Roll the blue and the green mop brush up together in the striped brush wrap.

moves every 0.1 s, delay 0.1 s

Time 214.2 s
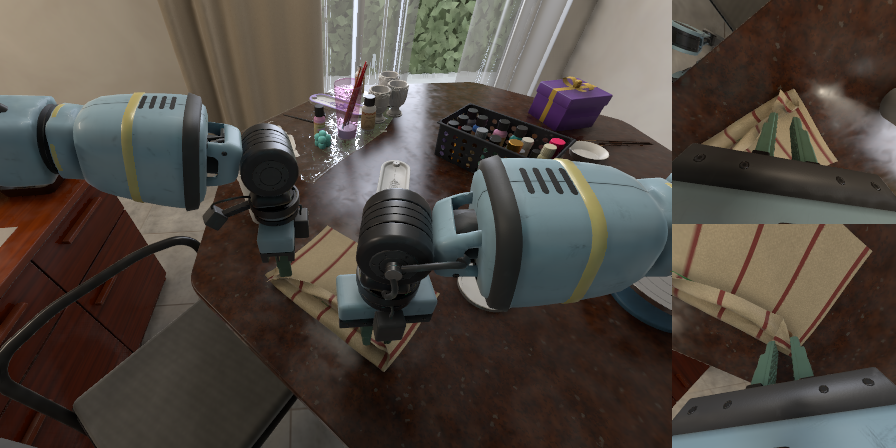C545 R515610300500600500600500507019e586537279 L479608332500600500493500600019e409535307 E512545

R524496524500500500504 L520496527500500500504e526501507
R529501530 L525501533e535503508
R532502533500500500503 L528502537500500500503e540506507
R532502532 L527504536e543509506
R529503528 L524504533
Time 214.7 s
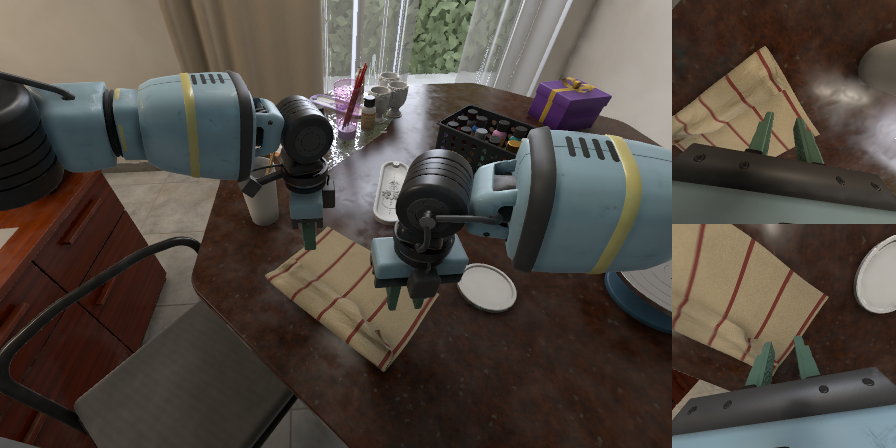C545 R529608315500600500600500507029e594538275 L492606349500600499493501600029e429537311 E512545

R522508522 L518509525
R515514515 L512514517
R507517507 L506517509
R502515503 L502515503
R499509500 L500509500
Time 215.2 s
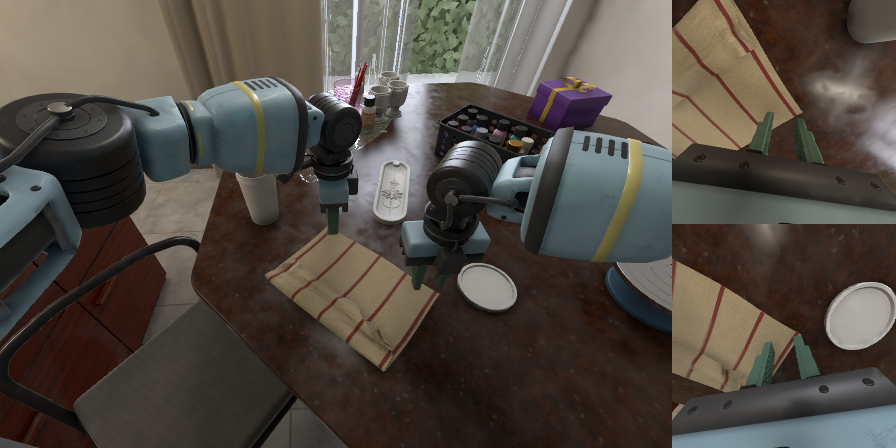C545 R538613323500600500600500507029e596541275 L499611359500600499493501600029e440542311 E512545

L500503500
hold
hold
R498505499 L499505498501501500500
R497509499 L498510496
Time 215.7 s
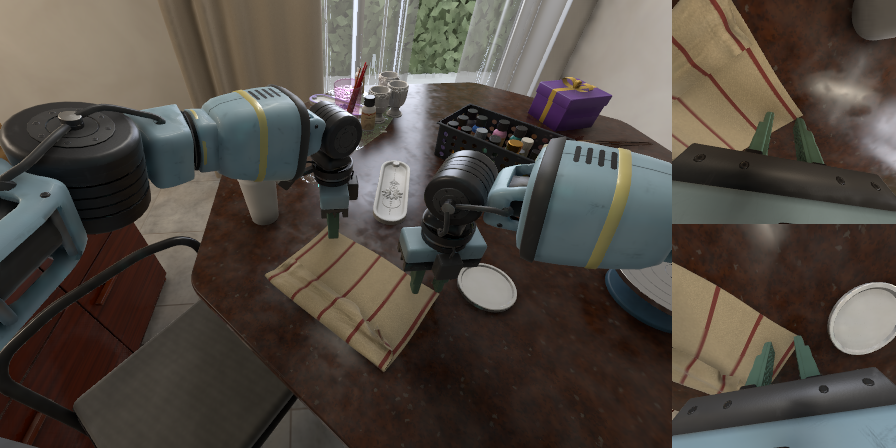C545 R538615323500600500600500507029e595542275 L499614359500600500493500600029e441544311 E512545

R498511499 L498511497
R499509500 L499509499
R498505499499500501500 L500505498
R496503499499500501490 L500504496500500500490
R495503500500500500500 L500504494
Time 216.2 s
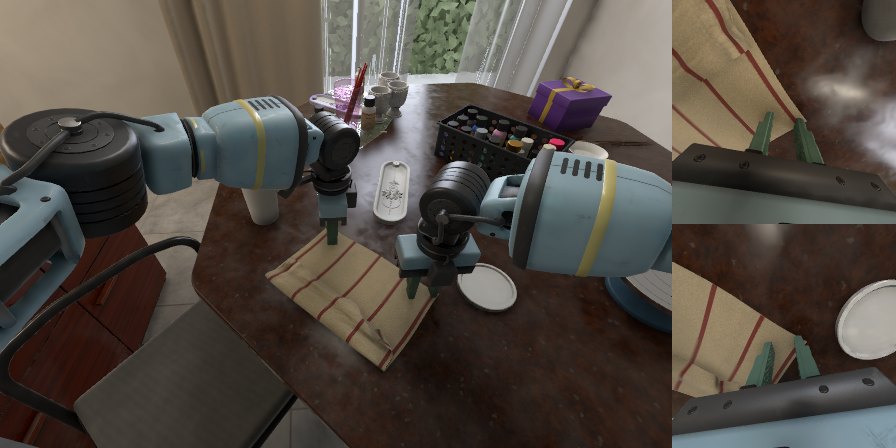C545 R537619323500600500600500507029e594545276 L498617358500600501494499600029e439545311 E512545

R494503500500500500490 L500504493499500500490
R494503500 L500504494499500500491
R494503500 L500504494
hold
L500504498
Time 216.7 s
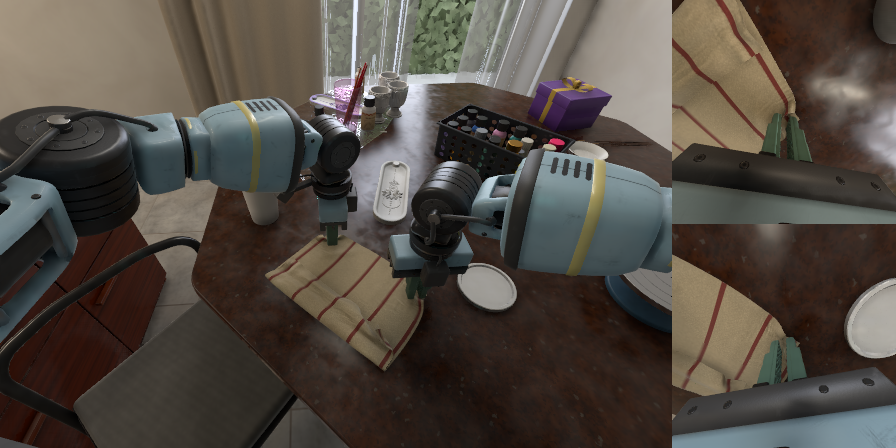C545 R534619323500600500600500507009e592545277 L499617355500600501494499600010e437545311 E512545

R500503500500500500500
R500503500500500500495 L500504499500500500495
L500504499500500500495
hold
hold
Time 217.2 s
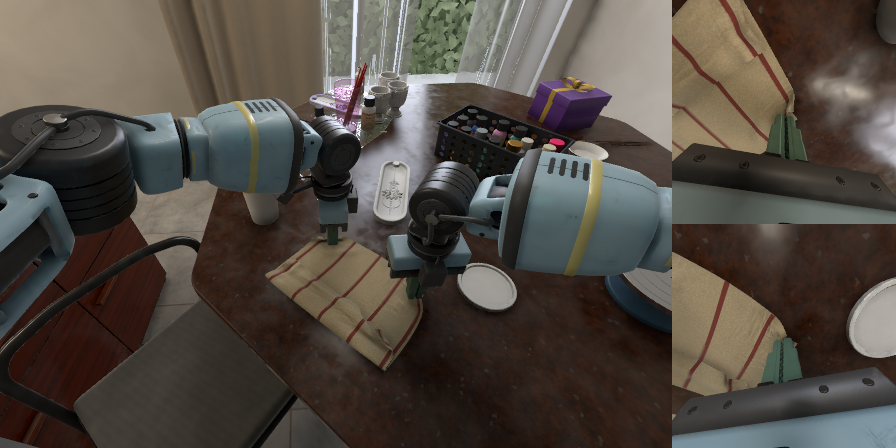C545 R534619323500600500600500507002e592545277 L499617354501600501494499600002e437545311 E512545

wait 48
R500499500500496500500 L499500500499503500500
R500494499501492501500 L499495499498508499500
R499485499502487502500 L498487499498514497500e493491500
R498479497503481503500 L497480498498519497500
R495478493503476502500e507485496 L495478494498523497500
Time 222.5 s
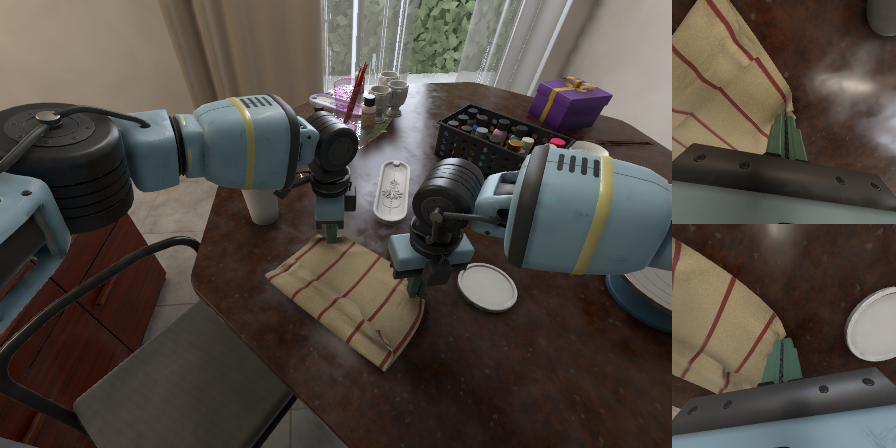C545 R533616322498600502598501518002e594543276 L498615354502600499505501600002e435543311 E512545

R493480491503474501500e505487497 L493480491499526496500
R491482489503473500500e503490498 L490482490500528496500
R490484488502472500500e503493498 L489483489500528497500
R489485486502472500500e501494499 L488485487500528498500
R487490483501472499500e499495500 L486490484500528499500
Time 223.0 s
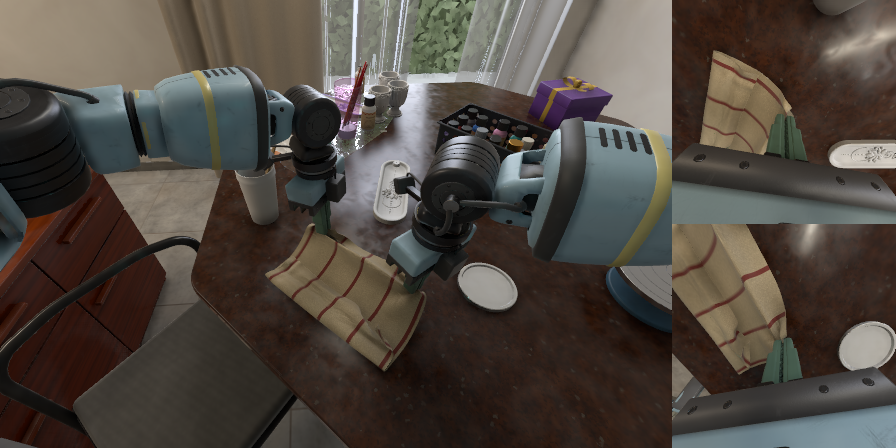C545 R529605318494600506578501562002e597537274 L494604349507600496551500586002e426538310 E512545

R483495479501472498500e495495502 L482495480501528499500
R478500476500472498500e489496505 L479499476502528500500
R477503474499472497500e485499507 L476503473503528501500
R477505473499473497500 L476505472503527501500
R477508473499475497500 L477508473502524501500
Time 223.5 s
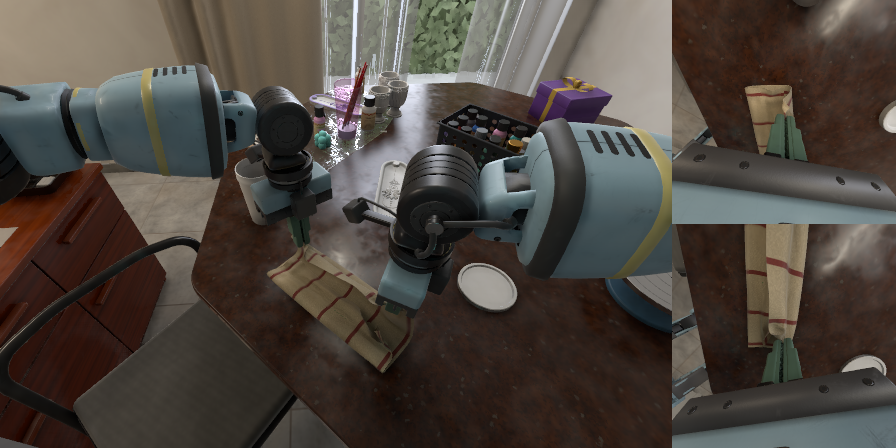C545 R519603306495600504536498593002e593535276 L484602338505600496588497548002e412536308 E512545

R477512473499479497500 L478512474502521501500
R479516475498482497500 L479515476502518502500
R481517478498485498500 L481517478501515502500
R486518483499490498500 L485518482501510502500
R489519487499494499500 L489519487500506501500
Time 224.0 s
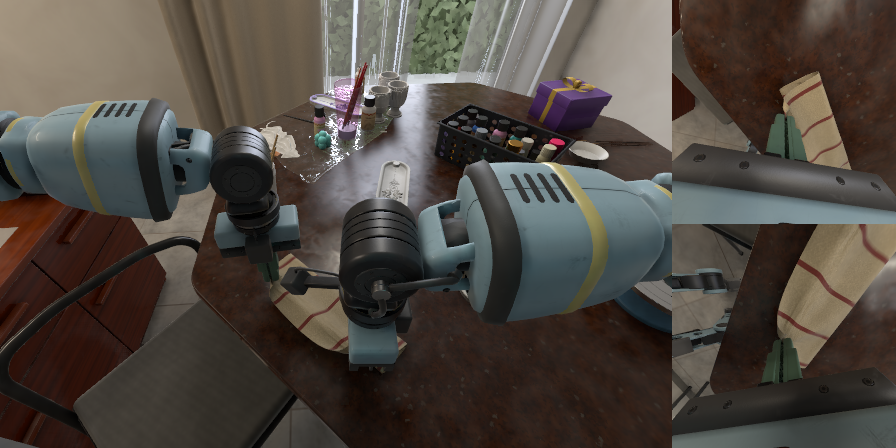C545 R508610293499600501499499600002e583539280 L472608324502600499599499512002e399539303 E512545

R493517492 L494517492500503501500
R496514496500499500513 L496514495500501500513e498503499
R498507498 L498507497500500500500
R499502499
hold
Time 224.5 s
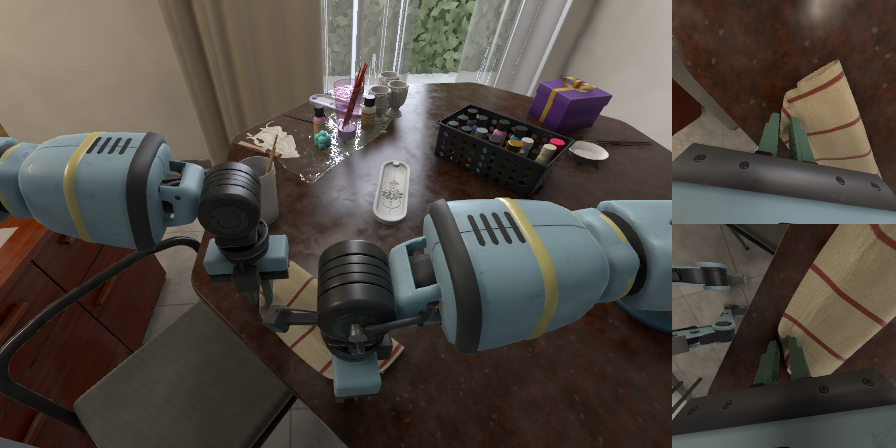C545 R504617289500600500493500600015e578543281 L469616320501600500600499506015e396541302 E512545

R500499500 L500499501
R500494500500502500500 L500494500500498500500
R500487500500504501507 L500487500500496499507
R501480500501507501500 L500480501499493499500
R503476501501511501516e504484498 L501476502499490499516
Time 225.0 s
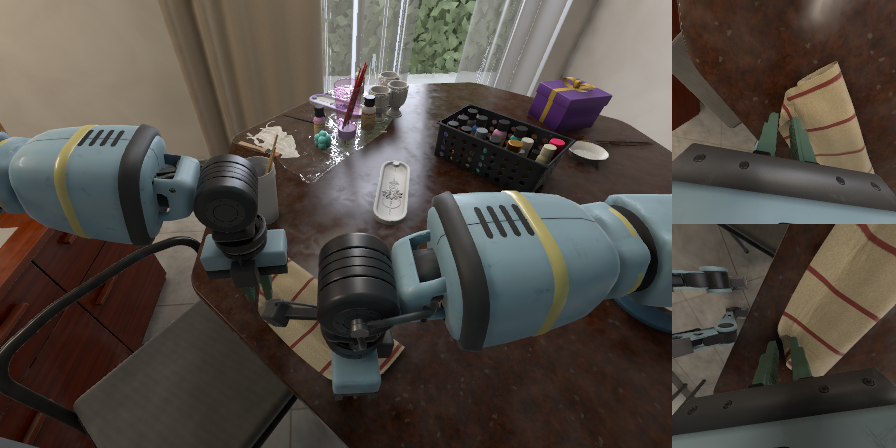C545 R504614288499600500497500600022e579542281 L469612320501600499599499510022e396540302 E512545

R506482504500515501500e508487497 L503482507500485500500
R511491507500519500514e511492496 L505491511500481500514
R515497510500522500500 L508497516500477501500
R517500511499525500514 L509500518500475501514
R517501511499526500500 L509501519500475501500
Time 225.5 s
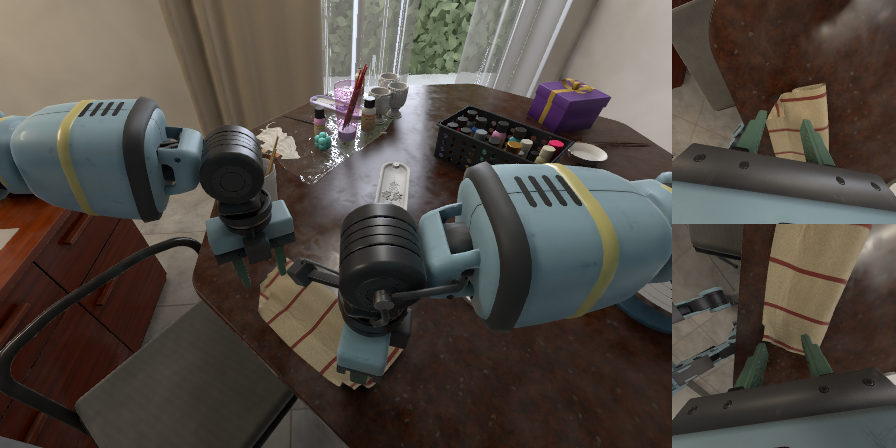C545 R509608292499600501530499595054e584537280 L471607326501600499590499543054e398537303 E512545

R516500511500525499508 L508500518500476501508
R514500509500520499500 L506501515501480501500
R511501507499515500500 L505501512501484500500e507498503
R507505504499510500500e503501499 L503505508500490500500
R503508502500505500500 L501508504500495500500
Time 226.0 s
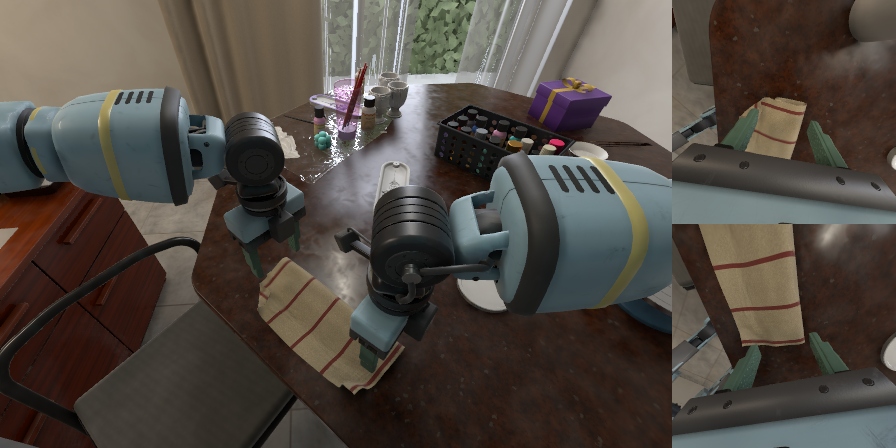C545 R517608296500600499564501576068e590537277 L475607334500600500567500574069e404537305 E512545

R500505501 L501506501
R500503500
hold
hold
R502505499500501499500 L501505502
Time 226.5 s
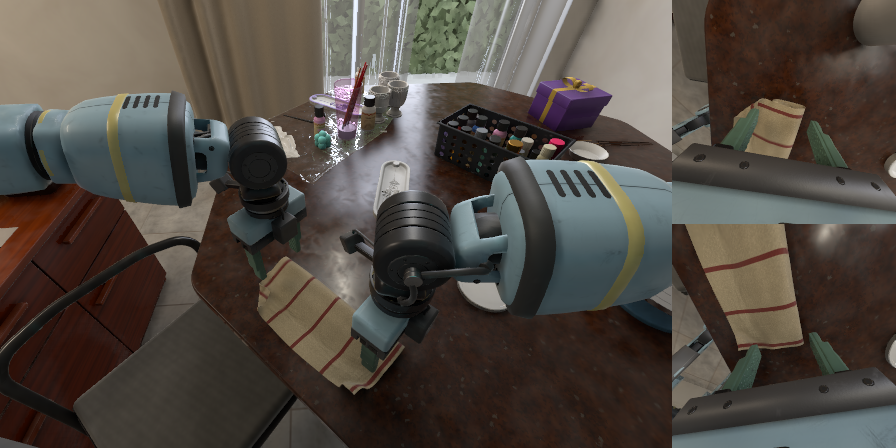C545 R517610297500600500565500576068e590538277 L475608334501600500566500575069e405538306 E512545

R504511499 L501511504500499501500
R504516499 L501516503
R502517499 L501516502
R501515500 L500515501
R500512500 L500512500
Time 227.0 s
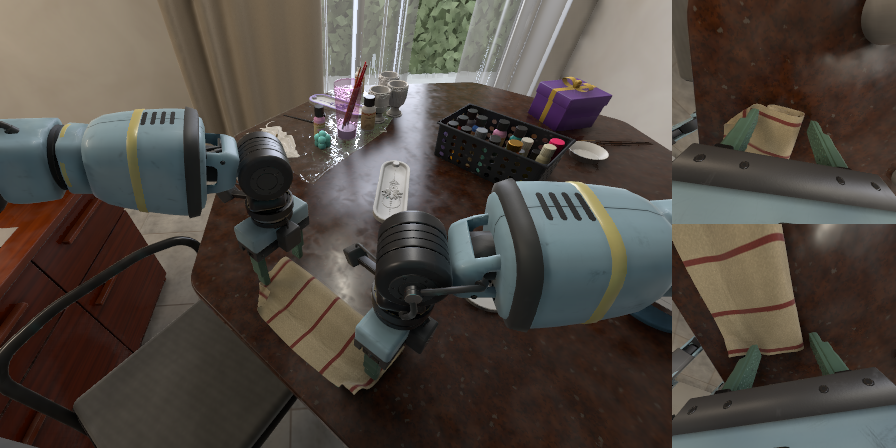C545 R518616296501600500566500575068e590541277 L476615335500600500566500576069e407541306 E512545

R500507500 L500507500
hold
R500501500500500500477 L500500500500500500477
hold
R500500500 L499500500
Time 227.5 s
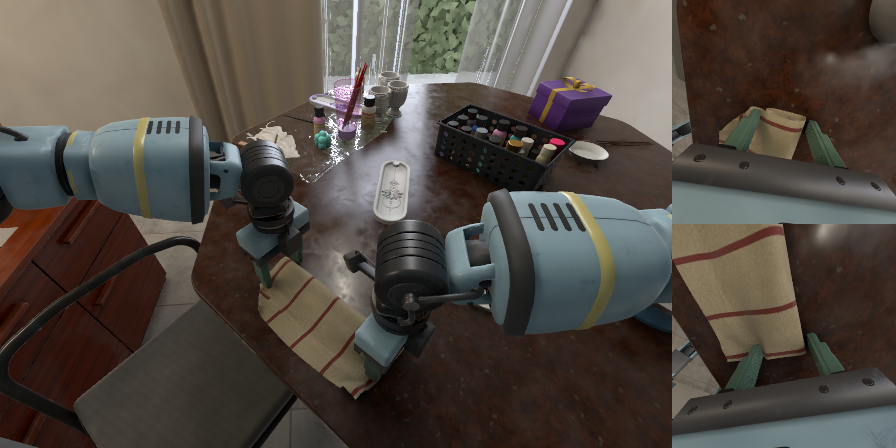C545 R518619296500600500566500575056e590543278 L476617335500600500566500576058e407543307 E512545

hold
L500500500
hold
R500500500501500500490 L500500500500500500490
R500500500500500500490 L500500500500500500490
R500500499500500500490 L500500500500500500490
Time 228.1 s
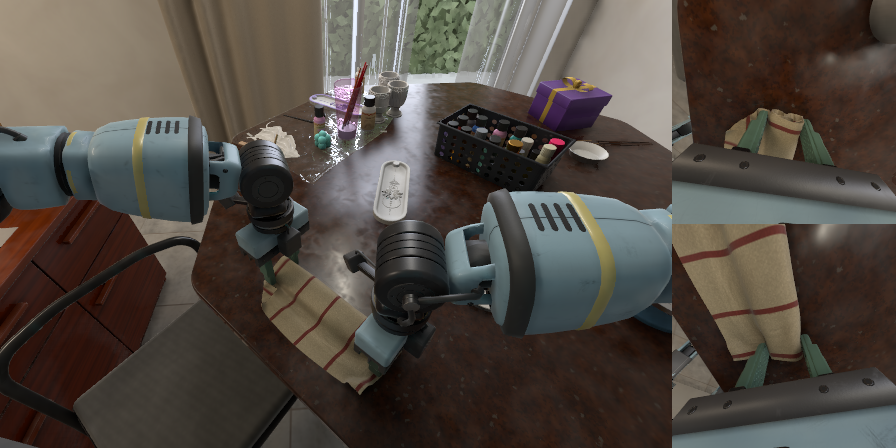C545 R518619296500600500566500575043e590543277 L476617335500600500566500575045e407543307 E512545

R499501500500500500490 L500501500500500500490
R499501500500500500490 L500500500500500500490
R500500500500500500494 L500500500500500500494
hold
hold
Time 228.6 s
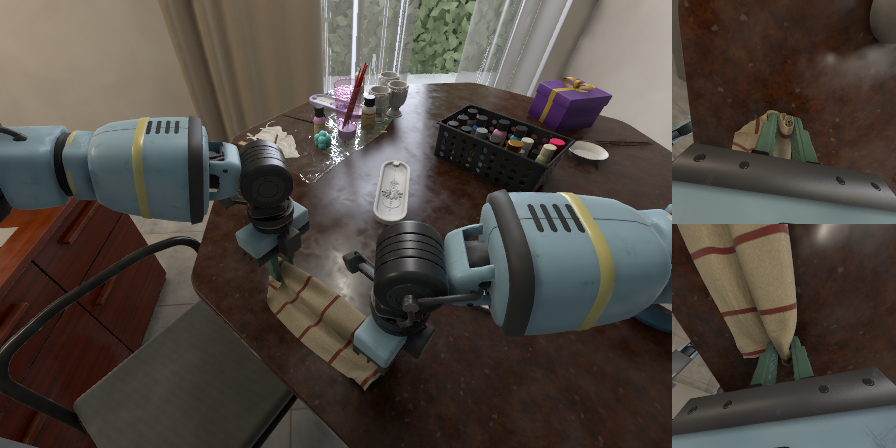C545 R518619296500600500566500575020e590543278 L476617335500600500566500575020e407543307 E512545

R500500500500500500490 L499500500500500500490
R500500500500500500490 L499501500500500500490
R500500500500500500495 L500501499500500500495
R500501500500500500495 L500500499500500500495
hold
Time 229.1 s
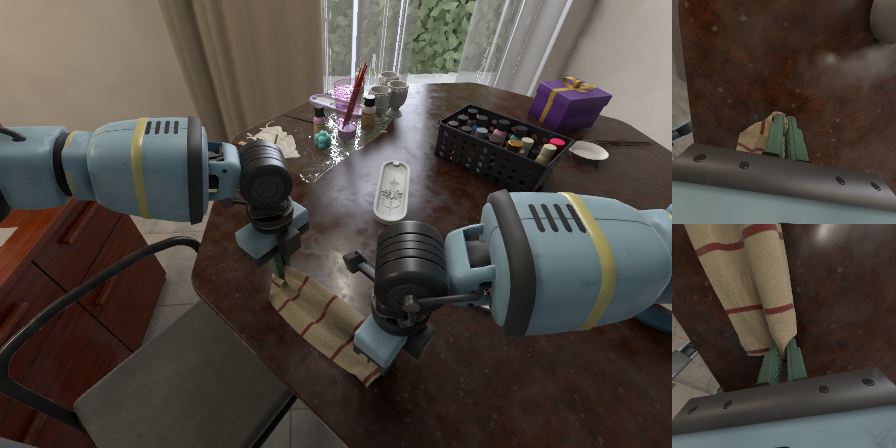C545 R518619296500600500566500575009e590543278 L476617335500600500566500575005e407543307 E512545

hold
hold
L500501501500500500490
hold
hold
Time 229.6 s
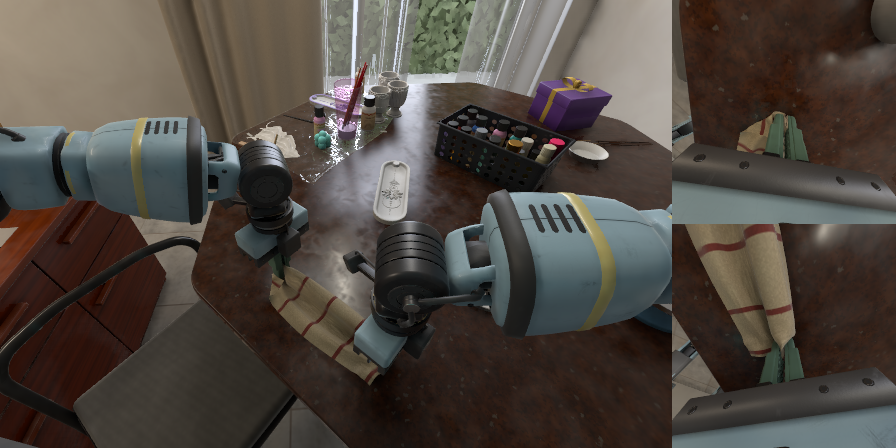C545 R518619296500600500566500575005e590543278 L476617335500600500566500575004e407543307 E512545

hold
R501495501503500497500 L501495501503500497500
R502488502506500494500 L502488503507500495500
R504478505510500491500 L504478506510500492500e484487493
R507471507512500490500 L507471508512500489500
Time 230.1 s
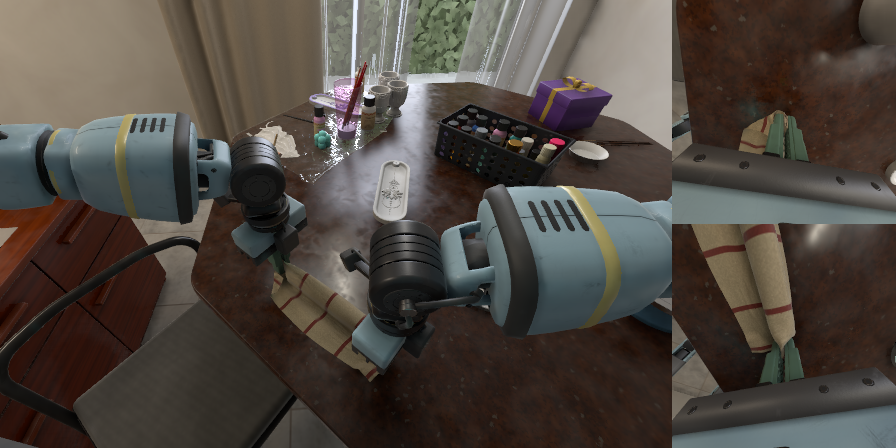C545 R519615297506600506566492575005e589540278 L476614336505600506565492575004e404542305 E512545

R509467510512500489500 L508467510513500489500
R509469510511500490500 L508469511512500491500
R506478507508500493490 L507478509508500493500
R503490503504500496500 L503491503504500496500
R498506497499500500500 L497506497499500500500
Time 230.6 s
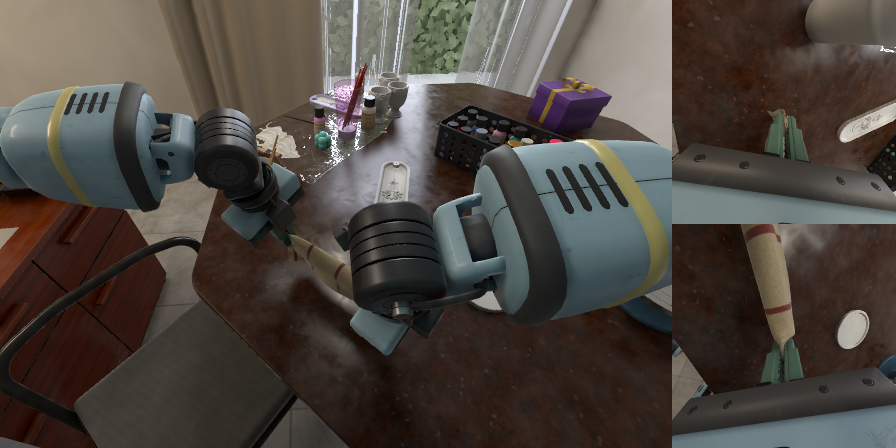C545 R523601301522595525562467571004e584528278 L480600341521595525562467571004e397537302 E512545

R494518493495501504500 L493518493495500504500
R491525490492501507500e504517502 L491526490492500507500
R490526489490500509500 L490525488491500509500e509504505
R489520487487500512500 L488519486487500512500e517499508
R488512485482500515500 L488511486482500515500
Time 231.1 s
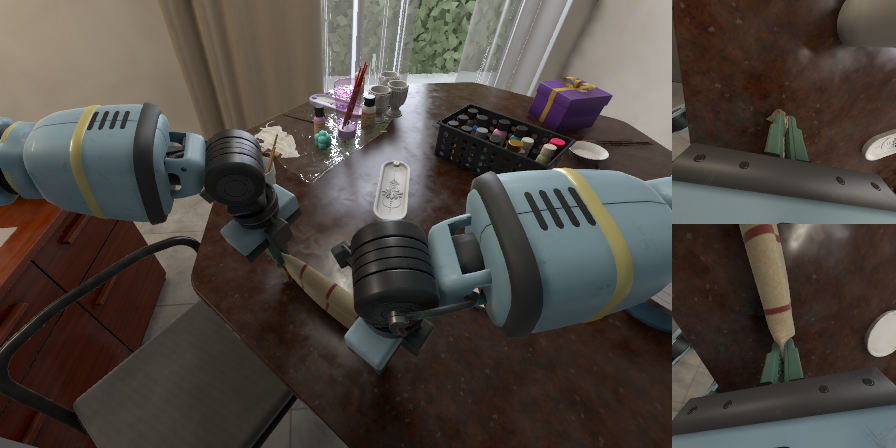C545 R518612296509599509566487574004e586536279 L475610335508599510565487575004e400539304 E512545

R487508484479500518500 L488507485479500518500
R487507484478500520500 L487506484478500519500
R489506486478500520500 L488506486477500520500
R491505489478500519500 L490505489477500519500
R493504492479500518500 L493504492480500518500
